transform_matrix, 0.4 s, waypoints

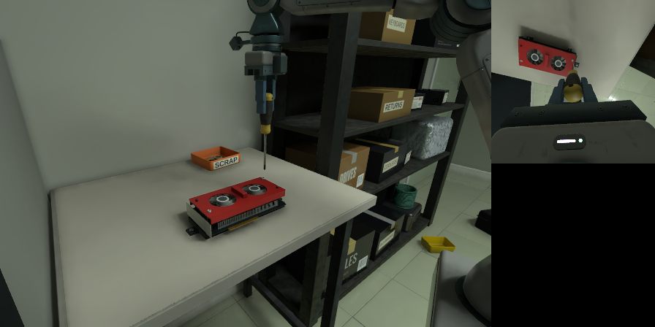R 574 45 244, -1 0 -100, 10 -100 0, 31. Base. Camera 228 559 332, 58 -74 -35, -78 -62 0
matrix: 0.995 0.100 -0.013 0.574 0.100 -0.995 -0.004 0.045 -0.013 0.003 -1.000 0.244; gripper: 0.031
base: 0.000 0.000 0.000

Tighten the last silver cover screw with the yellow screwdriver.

matrix: 0.972 0.234 -0.009 0.573 0.234 -0.972 0.005 0.044 -0.008 -0.007 -1.000 0.246; gripper: 0.000
